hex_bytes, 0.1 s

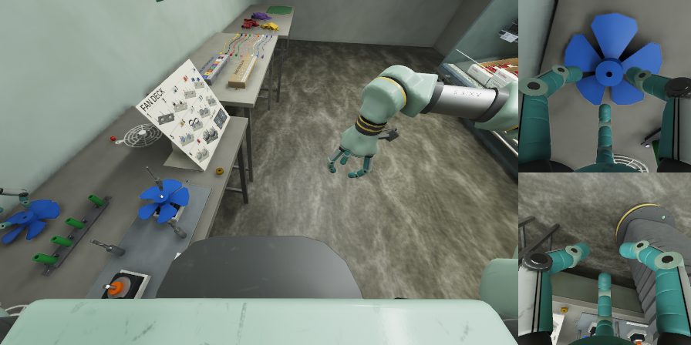R 260 411 341, 0 100 0, -35 0 -94, 43, tips 0 -29 146, 26 15 146, -26 15 146. L -793 511 239, -17 98 3, 63 8 77, 60, tips 0 38 146, 34 -19 147, -33 -19 147. Base. Head 0 52. Camera 586, 0 79 62, 100 0 0

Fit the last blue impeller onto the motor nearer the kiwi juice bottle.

800800800800800800B298008008008008008008008008007F880782E80080080093A800800800800800800800800800800800800800800
